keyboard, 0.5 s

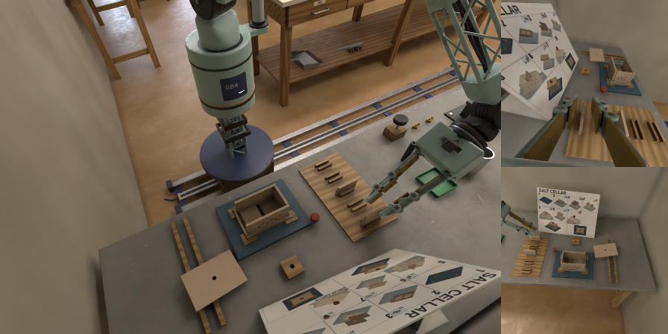R 312 660 362, -70 63 -34, -44 0 90, 36. Camera 1575, -5 79 61, 100 7 0

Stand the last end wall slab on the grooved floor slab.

> f32 s1
